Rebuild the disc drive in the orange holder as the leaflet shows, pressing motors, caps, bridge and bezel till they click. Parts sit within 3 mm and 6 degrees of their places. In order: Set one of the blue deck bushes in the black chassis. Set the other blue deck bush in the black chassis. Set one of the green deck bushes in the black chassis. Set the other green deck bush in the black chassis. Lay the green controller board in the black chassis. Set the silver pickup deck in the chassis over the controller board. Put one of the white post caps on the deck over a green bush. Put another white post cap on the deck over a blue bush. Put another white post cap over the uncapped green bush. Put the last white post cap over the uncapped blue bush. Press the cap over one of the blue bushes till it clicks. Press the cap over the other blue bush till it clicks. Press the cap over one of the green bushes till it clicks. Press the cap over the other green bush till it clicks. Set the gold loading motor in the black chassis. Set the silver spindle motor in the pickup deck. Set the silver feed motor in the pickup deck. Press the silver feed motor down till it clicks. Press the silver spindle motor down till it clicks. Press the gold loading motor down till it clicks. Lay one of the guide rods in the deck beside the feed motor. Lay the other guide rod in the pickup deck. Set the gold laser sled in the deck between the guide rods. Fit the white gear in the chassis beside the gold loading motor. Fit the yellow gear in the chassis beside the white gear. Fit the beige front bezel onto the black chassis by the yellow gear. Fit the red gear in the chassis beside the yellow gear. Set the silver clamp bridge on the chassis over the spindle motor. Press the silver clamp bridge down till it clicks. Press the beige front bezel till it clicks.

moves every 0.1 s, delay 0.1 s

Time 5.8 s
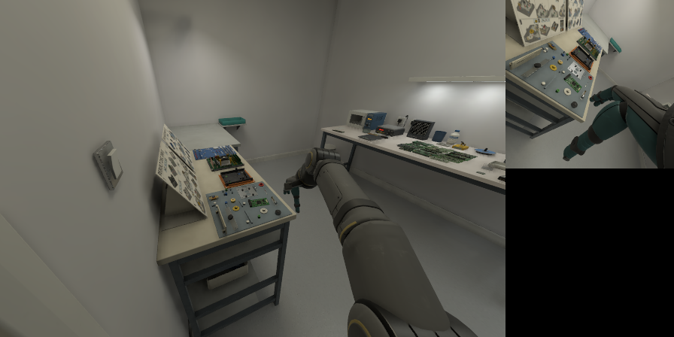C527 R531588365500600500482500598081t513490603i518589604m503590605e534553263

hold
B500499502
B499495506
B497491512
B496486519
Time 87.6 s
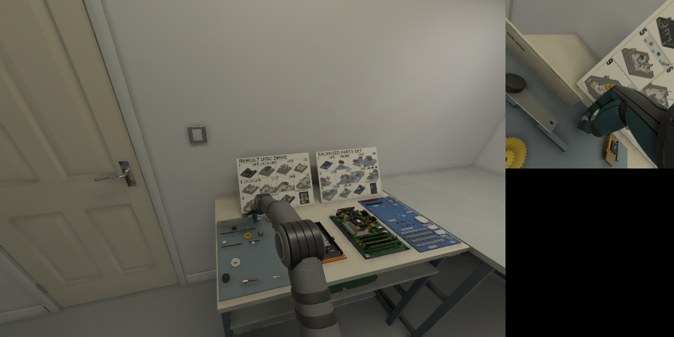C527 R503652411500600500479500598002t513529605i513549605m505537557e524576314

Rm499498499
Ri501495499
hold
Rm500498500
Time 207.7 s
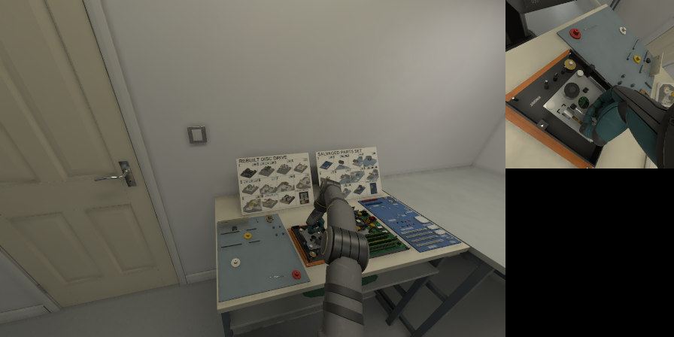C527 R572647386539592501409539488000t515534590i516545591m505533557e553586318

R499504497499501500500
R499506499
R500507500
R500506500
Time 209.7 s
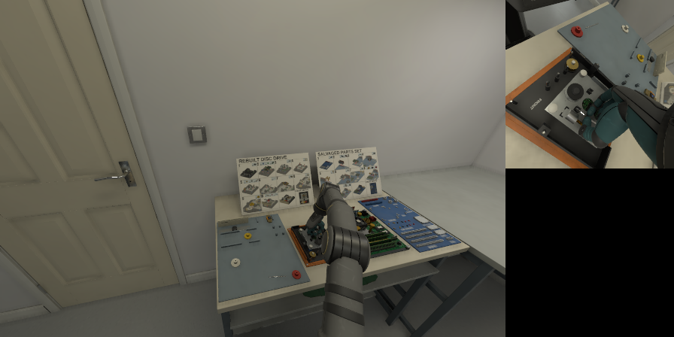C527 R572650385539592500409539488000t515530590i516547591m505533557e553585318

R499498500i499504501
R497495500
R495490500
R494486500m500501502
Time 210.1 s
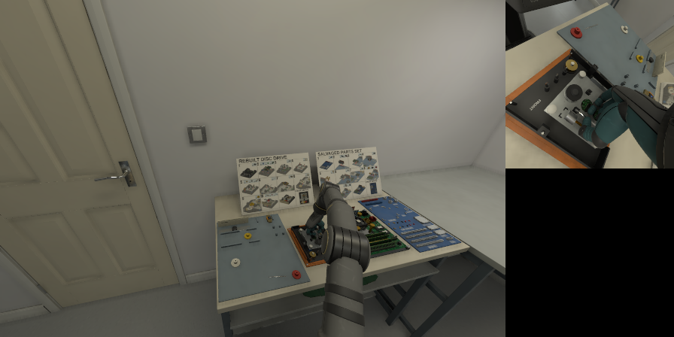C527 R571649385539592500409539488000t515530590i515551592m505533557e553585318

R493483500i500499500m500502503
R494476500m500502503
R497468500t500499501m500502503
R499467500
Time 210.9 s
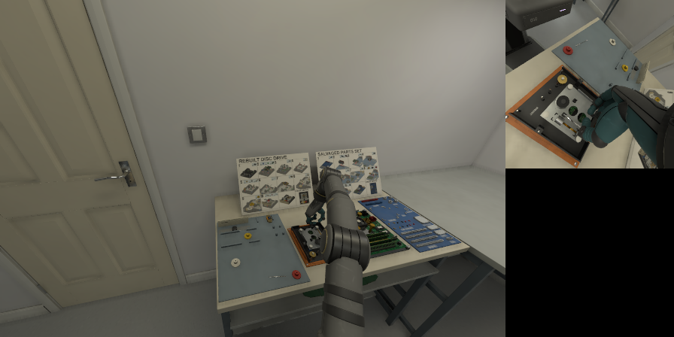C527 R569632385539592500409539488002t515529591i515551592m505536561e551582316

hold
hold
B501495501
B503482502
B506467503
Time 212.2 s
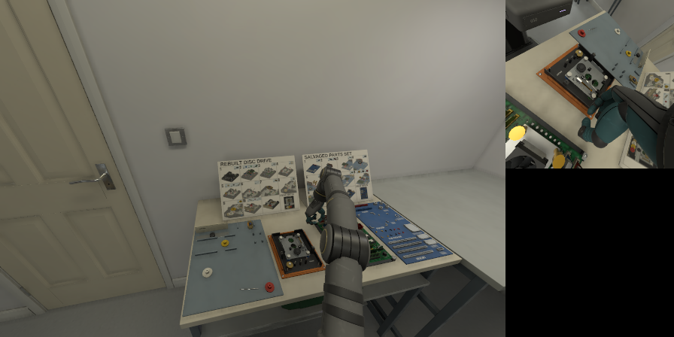C528 R565633381539592500409539487002t515529591i515551592m505536562e548583313

hold
hold
hold
R492500494500498501500
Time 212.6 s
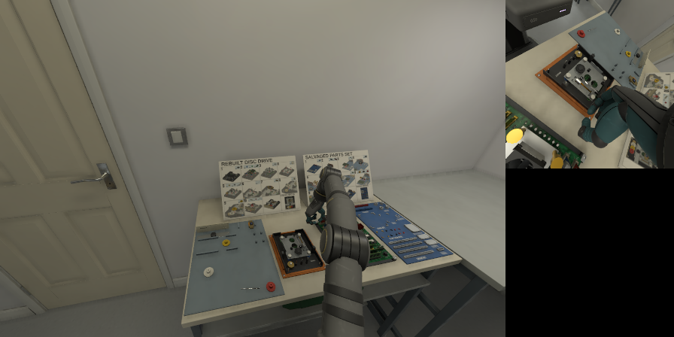C528 R567633382539592500409539487002t515529591i515551592m505536562e550583314

R483500487500494502500
R469499477500488503500
R458499469499482504500
R447499460498475507500
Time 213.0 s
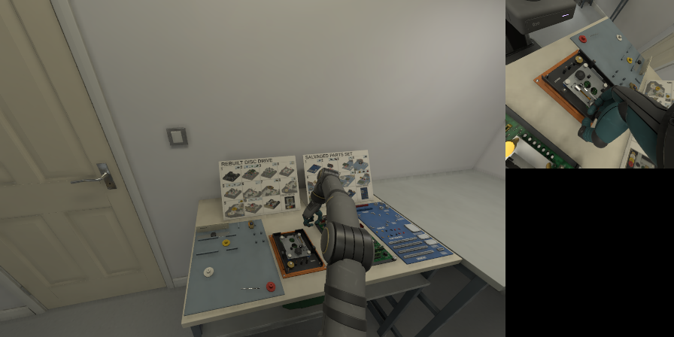C528 R561633378537593503409537481002t515529591i515551592m505536562e547577309

R440499455497468509500
R436499452496462510500
R435499451494458510500
R434499451492456510500
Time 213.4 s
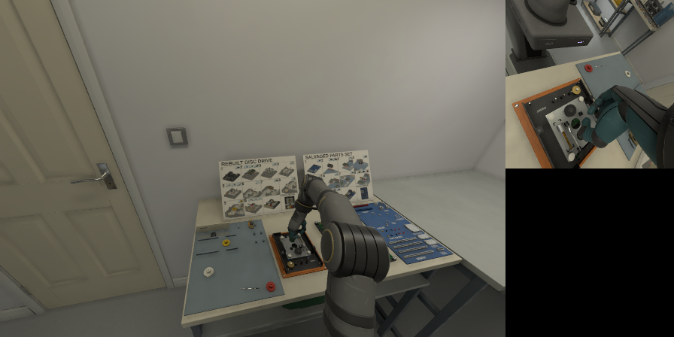C528 R537633360523596513423527442002t515529591i515551592m505536562e539563295

R434499452490456509500
R434500453490457508500
R436503454489459506500
R442514459490465505500
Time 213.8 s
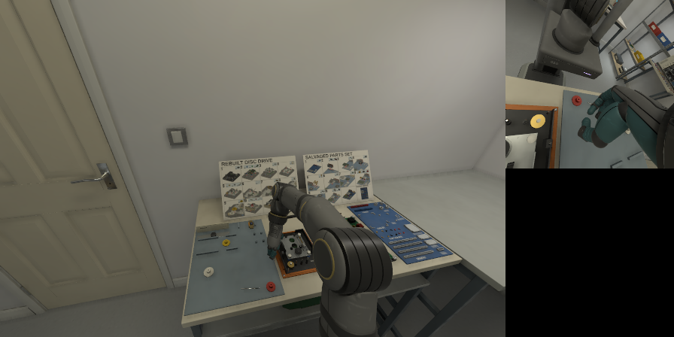C528 R512633343506599511464512407002t515529591i515551592m505536562e533561291

R451525466491471503500
R467533476494479502500
R481533486496485501500
R491525494498491501500
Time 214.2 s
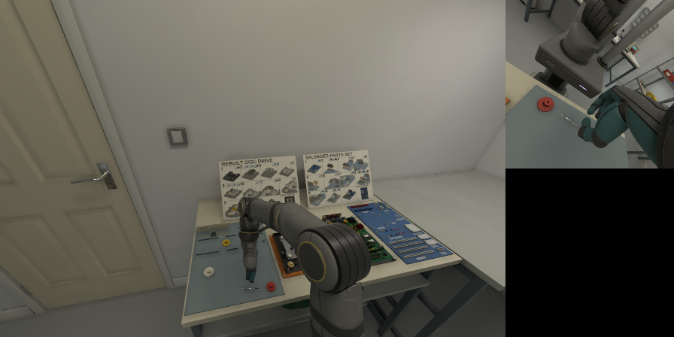C528 R496643330501600502498502400002t515529591i515551592m505536562e529564296

R496515498
R499506500499499501500
hold
R501500501
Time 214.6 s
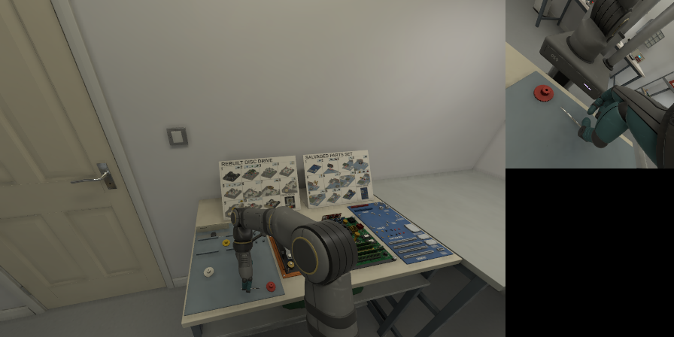C528 R494648329500600500504500400002t515529591i515551592m505536562e528565298

hold
hold
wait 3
R503507499
R505515499
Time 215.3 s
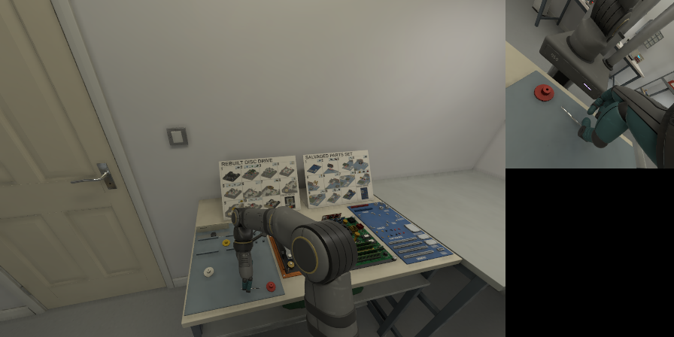C528 R494649329500600500504500400002t515529591i515551592m505536562e529565298

R506519499
R505518499
R504515499
R502510500
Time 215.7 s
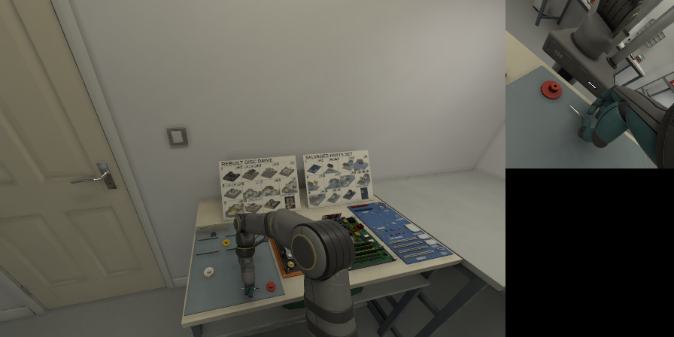C528 R496655329500600500504500400002t515529591i515551592m505536562e529567301

R501505500
hold
hold
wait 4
R501500501i500499501
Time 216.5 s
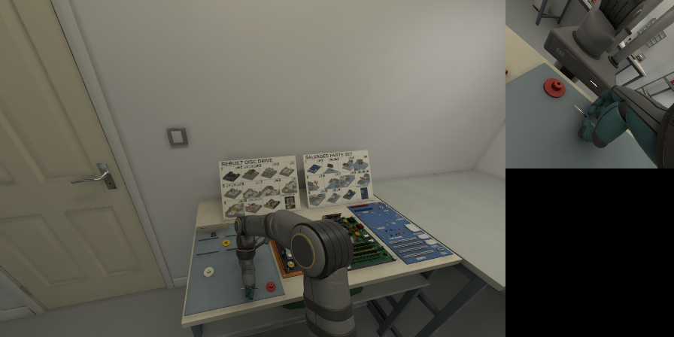C528 R496657329500600500504500400002t515529591i515550591m505536562e529567301

Rt500501500
hold
hold
R500500500
Rt500499500
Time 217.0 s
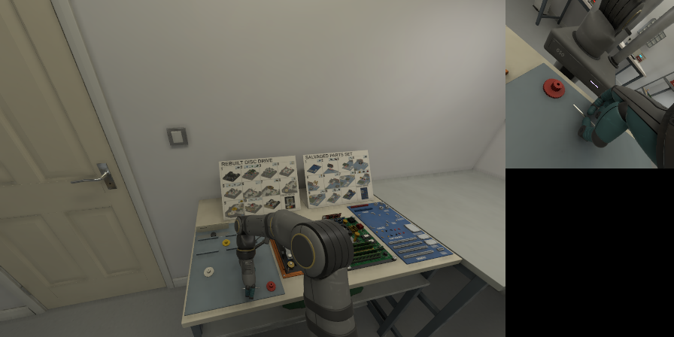C528 R496656329500600500504500400001t515530591i515549592m505536562e529567301

Rt500502500i500497500
Rt500504500i501495500
Rt500505500i501495500
Rt500504500i501495500
Rt500504500
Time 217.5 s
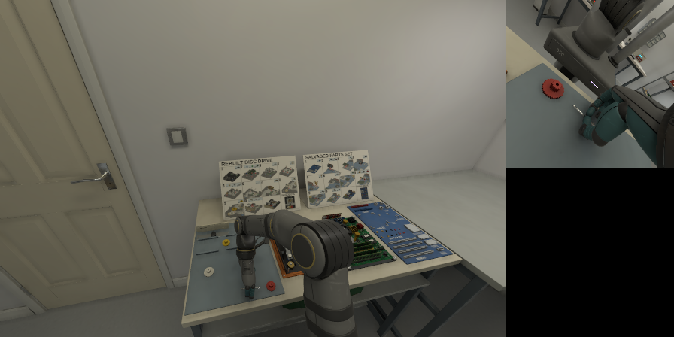C528 R496656329500600500504500400000t515533591i516545592m505536562e529567301

Rt500500499i500499499
Rt500503497i500497497m500500498
Rm500500497
Rt501504498i501496498
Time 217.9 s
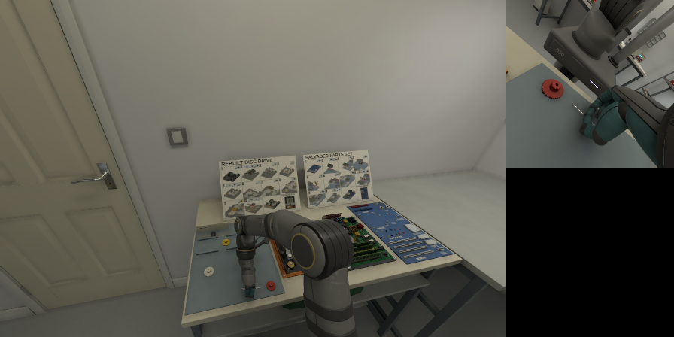C528 R496657329500600500504500400000t514533591i516544591m505537561e529567301

Rm500500497
Rm500498500
Rm500498500
Rm500498500
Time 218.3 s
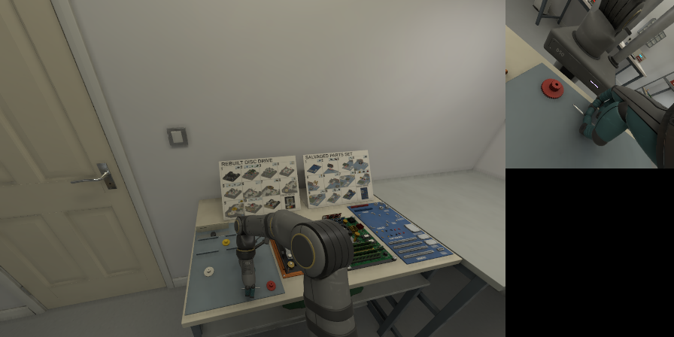C528 R496656329500600500504500400000t515533591i517544592m505535559e529567301

Rm500498499
hold
Rm500498499
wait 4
R500497501
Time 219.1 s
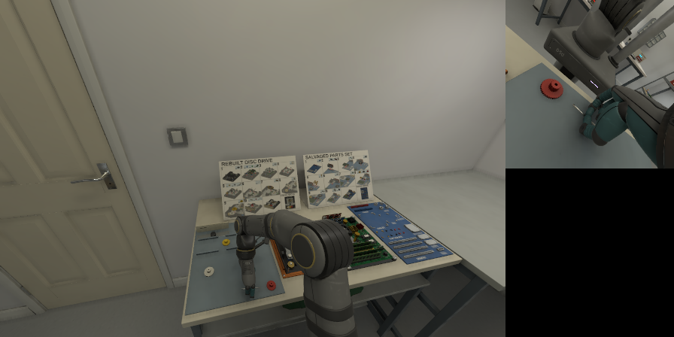C528 R496656329500600500504500400000t515533591i517544592m505532558e529567301

R500494501
R501491500
R501490500
R501489500501504500500
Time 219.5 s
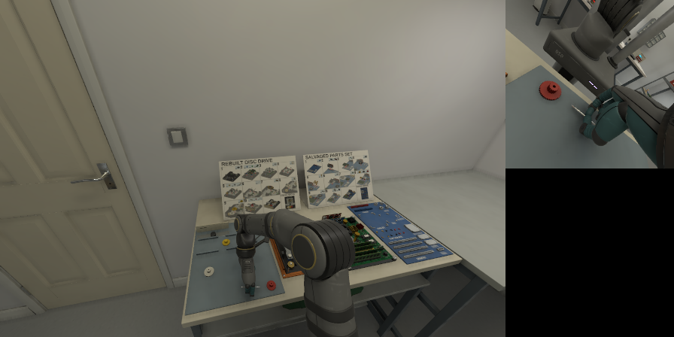C528 R496654329500600500504500400000t515533591i517544592m505532558e529566300

R501489502501509499500
R503486503501518499500
R505481505501527499500
R509479508502539498500
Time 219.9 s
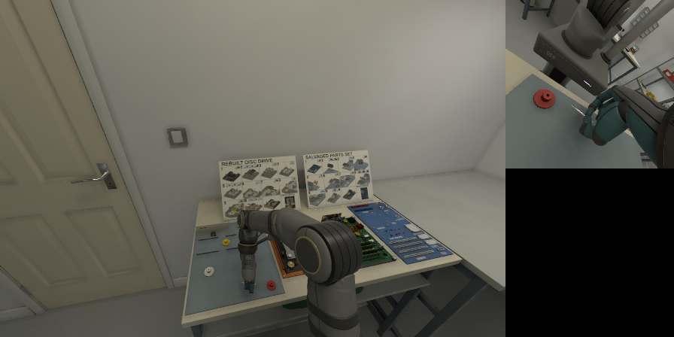C528 R497649330501600501484502401000t515533591i517544592m505532558e531564296

R513479512502548497500
R515483516501553496500
R517487517501554496500
R517492518500554496500
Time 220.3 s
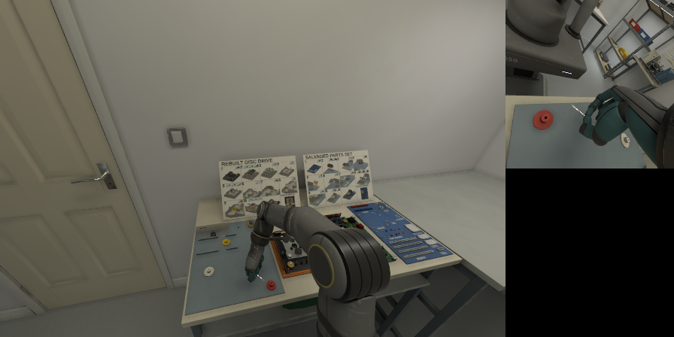C528 R502642335507600501428506431000t515533591i517544592m505532558e533559287

R517496518500554496500
R516499518499555496500
R516500517499555496500
R516500516498555496500
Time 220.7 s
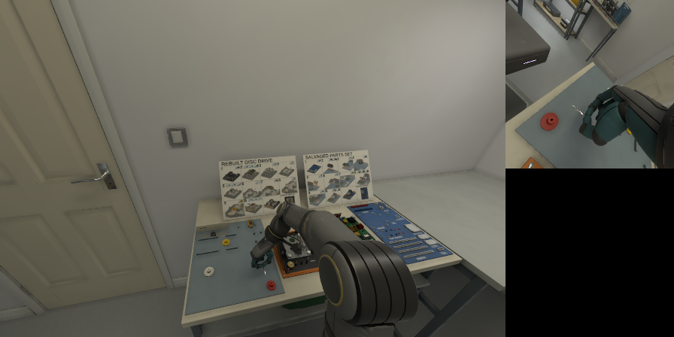C528 R508641341511599494401510494000t515533591i517544592m505532558e534557280

R516499516497554497500
R516499517496554498500
R516500517496554498500
R517500516496555499500
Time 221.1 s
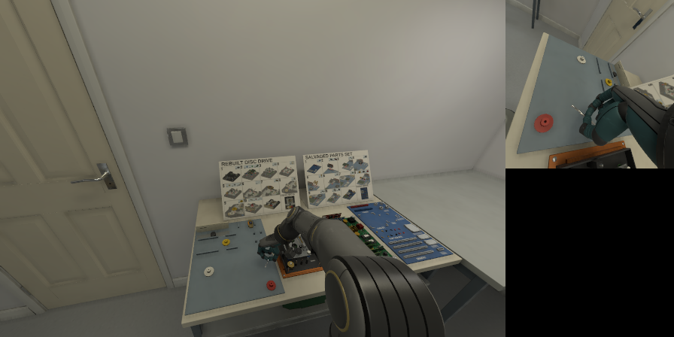C528 R514641347506598483420515558000t515533591i517544592m505532558e532555273

R517500516496555499500
R517500515496555500500
R517500516496555501500
R517499516497555502500
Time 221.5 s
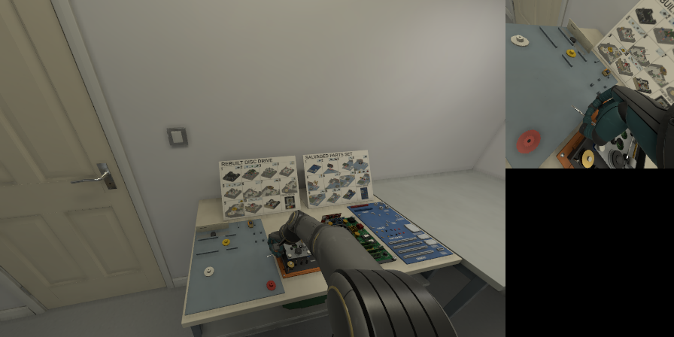C528 R519641352492597478476520595000t515533591i517544592m505532558e531555269

R517499516497555503500
R518499516497555503500
R519500517498556503500
R520501517498556503500
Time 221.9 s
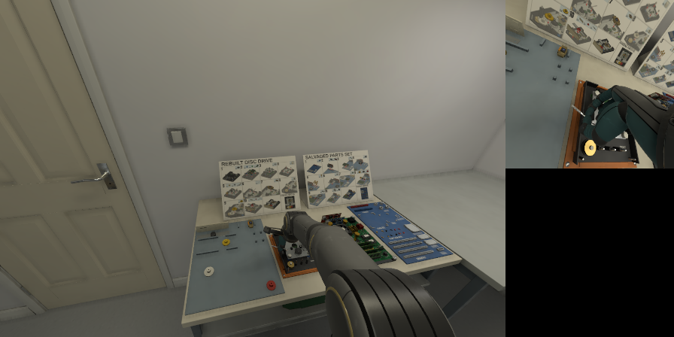C528 R525641358475596486542524588000t515533591i517544592m505532558e531555271

R520502518499555504500
R520505517500552504500
R519508516501548503500
R515511513501540502500
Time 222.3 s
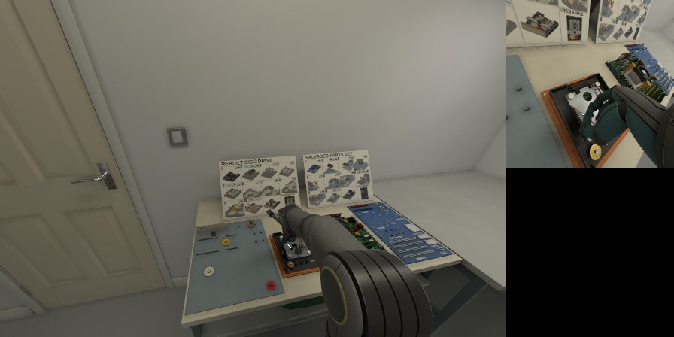C528 R531642364467594502582528550000t515533591i517544592m505532558e532556277

R511513510501531502500
R507511506501520501500
R503508503501511501500
R501504501501505500500
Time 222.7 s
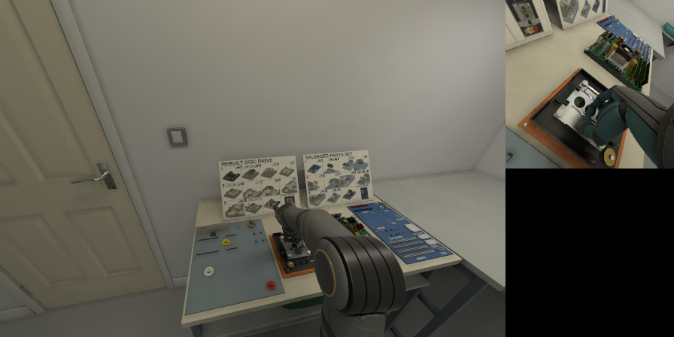C528 R535647368468593516594529516000t515533591i517544592m505532558e533558285

R500501501500502500500
R500500500
hold
hold
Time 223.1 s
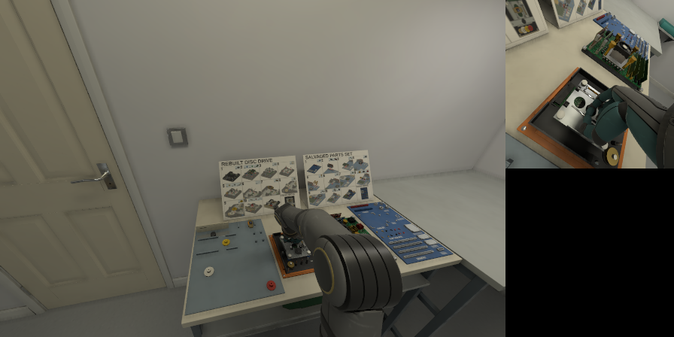C528 R535647368468593516594529515000t515533591i517544592m505532558e533558285

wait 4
R501500501495498500500
R501500501491496499500
R501500501489495498500
R501499501490496498500
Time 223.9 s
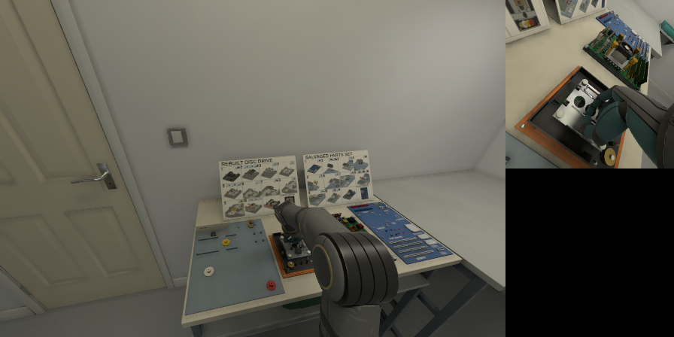C528 R535647368469595507594530516000t515533591i517544592m505532558e534560288

R501499501494497499500
hold
hold
R500500500
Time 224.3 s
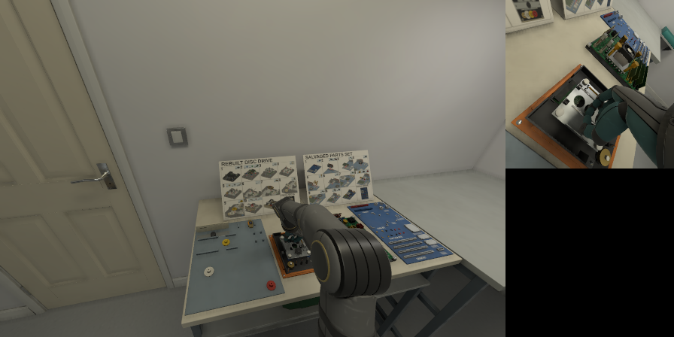C528 R536647368470595501594530517000t515533591i517544592m505532558e534560290

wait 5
R501500501495498499500
R501500501491496498500
R501500501489495498500
R500500500491496498500
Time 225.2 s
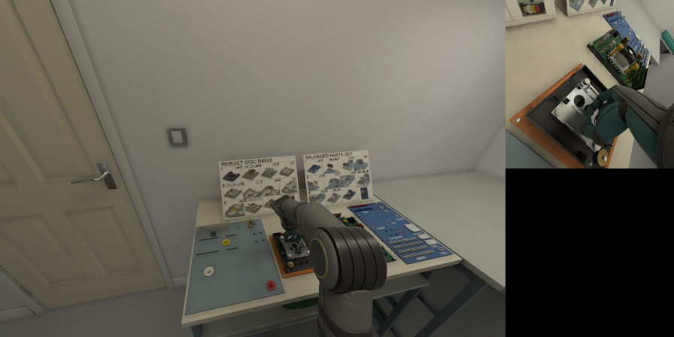C528 R536647368472596492594529518000t515533591i517544592m505532558e534562293

R500500500494498499500
hold
hold
hold
